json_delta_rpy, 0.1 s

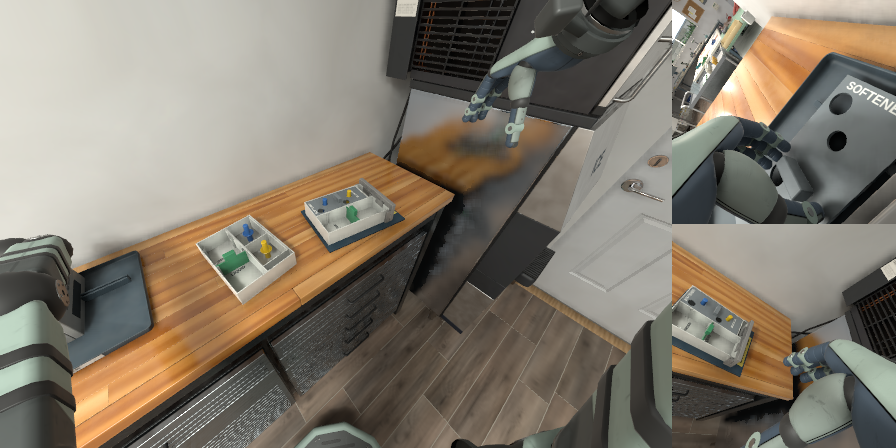R 445 -285 1457, 0 1 -100, 100 0 0, 81, tips 13 -10 103, 18 89 104, 3 90 105, -11 90 102. L 459 664 1058, -1 0 -100, 51 -86 0, 54, tips 12 -6 104, 18 -73 105, 3 -73 105, -10 -74 102. Base. Head -8 43. Camera 137 -10 1580, 72 -10 -68, -14 -99 0

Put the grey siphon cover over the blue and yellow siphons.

{"left": {"grip": 0.54, "thumb": {"thumb_x": 0.0, "thumb_y": -1.5, "thumb_z": 0.0}, "index": {"index_x": 0.0, "index_y": 1.8, "index_z": 0.0}, "middle": {"middle_x": 0.0, "middle_y": 1.5, "middle_z": 0.0}, "ring": {"ring_x": 0.0, "ring_y": 1.7, "ring_z": 0.0}}}
